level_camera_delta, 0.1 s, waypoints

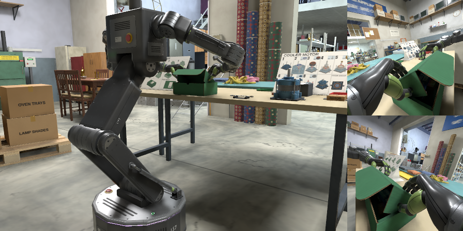R 226 69 1738, -53 71 47, 4 -53 85, 42, tips 15 19 124, 21 75 126, 4 76 126, -13 76 122, -28 78 109. L 61 69 1874, 55 71 -44, -83 53 -19, 42, tips 16 -19 124, 21 -75 125, 4 -76 125, -12 -76 122, -28 -78 110. Base. Camera 968, 0 18 98, 100 1 0

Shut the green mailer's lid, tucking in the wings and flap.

R511491497500500500528t500484500i500514500m500514499r500513500l501511500 L500501500500500500496t501499500i500503500m499500500r500500500l500500500 B500500500
